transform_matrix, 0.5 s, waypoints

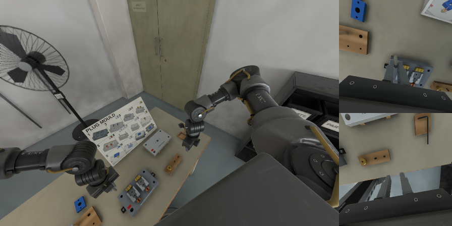R 381 -300 147, 0 0 -100, 42 -91 0, 25. L 385 147 126, 0 0 -100, 41 -91 0, 11. Base. Camera 125 -38 770, 64 -33 -69, -45 -89 0
right matrix: 0.906 0.422 -0.001 0.381 0.422 -0.906 0.000 -0.300 -0.001 0.000 -1.000 0.147; gripper: 0.025
left matrix: 0.911 0.412 0.001 0.385 0.412 -0.911 0.000 0.147 0.001 0.001 -1.000 0.126; gripper: 0.011
base: 0.000 0.000 0.000

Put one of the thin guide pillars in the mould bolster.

right matrix: 0.906 0.423 0.000 0.380 0.423 -0.906 0.000 -0.300 0.001 0.000 -1.000 0.148
left matrix: 0.911 0.412 0.004 0.414 0.412 -0.911 -0.003 -0.004 0.003 0.005 -1.000 0.129; gripper: 0.000
